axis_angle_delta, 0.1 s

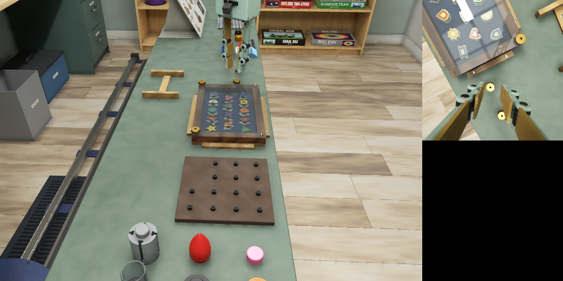R 987 -126 77, -1 0 -100, -13 99 0, 37. Base. Camera 124 -867 589, 57 57 -60, 70 -71 0

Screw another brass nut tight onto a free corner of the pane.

position: 0.2 0.0 -1.2; rotation: 0.01 -0.22 0.98 2.5
base: 0.0 0.0 0.0
